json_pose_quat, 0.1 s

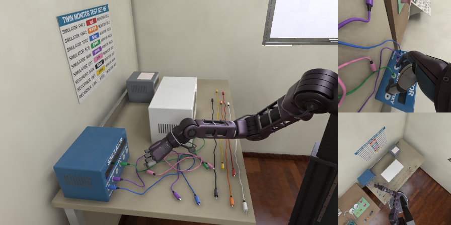R 261 -622 69, 11 -75 -66, 99 14 0, 23, tips 14 15 90, 13 64 91, 5 36 62, -9 34 55, -18 33 50. Base. Camera 739 -121 666, -67 -55 -49, -61 79 -4
{"arm": {"position": [0.261, -0.622, 0.069], "rotation": [0.313, 0.597, 0.686, -0.271], "gripper": 0.023, "thumb": [0.014, 0.015, 0.090], "index": [0.013, 0.064, 0.091], "middle": [0.005, 0.036, 0.062], "ring": [-0.009, 0.034, 0.055], "little": [-0.018, 0.033, 0.050]}, "base": [0.000, 0.000, 0.000]}

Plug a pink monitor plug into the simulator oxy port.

{"arm": {"position": [0.261, -0.622, 0.061], "rotation": [0.308, 0.600, 0.686, -0.274], "gripper": 0.018, "thumb": [0.014, 0.019, 0.090], "index": [0.013, 0.059, 0.091], "middle": [0.005, 0.037, 0.062], "little": [-0.017, 0.033, 0.050]}}
